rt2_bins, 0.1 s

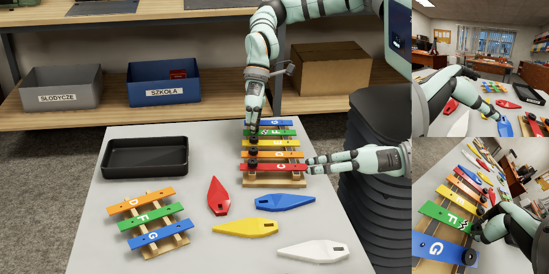R 481 24 848, 0 -1 -100, 44 90 -1, 9, tips 13 24 104, 13 54 105, 5 37 59. L 417 357 965, 58 -65 -49, -81 -51 -29, 81, tips 13 10 103, 18 -89 104, 3 -89 105. Camera 669 954 1395, -6 -85 -52, -100 9 -4

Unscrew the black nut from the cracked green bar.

0 128 128 128 128 128 172 255 128 128 128 128 128 128 128 128 128 128 128 128 128 128 128 0 128 128 128 128 128 128 128 128 128
